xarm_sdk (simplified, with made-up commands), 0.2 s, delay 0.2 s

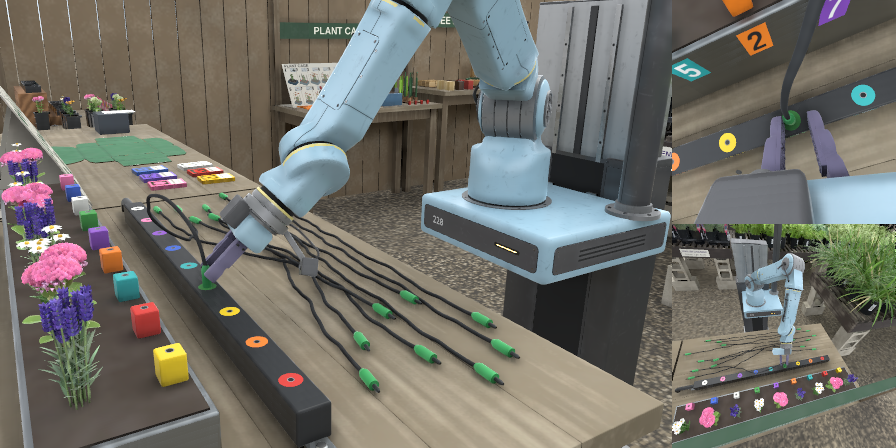R 675 100 62, 71 -11 -70, -16 -99 -1, 24. Base. Camera 885 800 352, -47 -83 -30, -87 49 0
arm.set_servo_cartesian([675.3, 100.4, 61.9, -179.4, -45.8, -9.7])
arm.set_gripper_position(283)
base.move(0.0, 0.0, 0.0)

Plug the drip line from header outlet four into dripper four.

arm.set_servo_cartesian([627.3, 108.5, 126.7, -183.3, -44.7, -2.4])
